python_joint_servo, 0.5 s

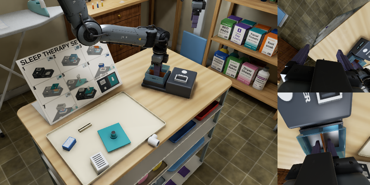R joints 8 -4 -37 69 -7 -78 58, 383 12 63, 0 0 -100, -25 -97 0, 26. L joints 23 3 7 76 1 -99 -9, 557 319 226, 0 0 -100, 0 -100 0, 94. Torso joints 786. Base. Camera 416 -949 742, -10 75 -65, 99 15 1
right.servo_j([0.138, -0.075, -0.644, 1.204, -0.115, -1.358, 1.008])
right.gripper.move(0.026)
left.servo_j([0.395, 0.055, 0.123, 1.333, 0.021, -1.732, -0.155])
left.gripper.move(0.094)
torso.move(0.786)
base.move(0.000, 0.000, 0.000)

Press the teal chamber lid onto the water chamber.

right.servo_j([0.112, -0.064, -0.632, 1.315, -0.125, -1.442, 0.998])
